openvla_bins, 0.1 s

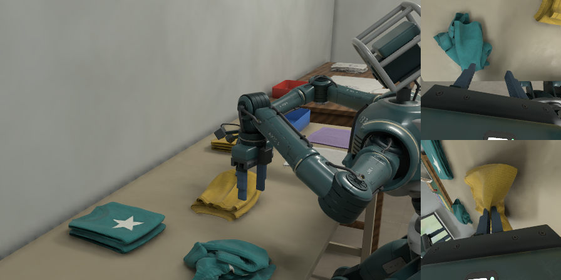R 93 108 1669, -31 86 -42, 30 50 81, 5. L 100 121 1271, 0 95 30, 63 -23 74, 66. Base. Camera 676, 0 -95 -30

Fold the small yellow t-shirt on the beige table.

127 121 123 133 129 126 15 128 128 128 128 128 128 152 128 128 128
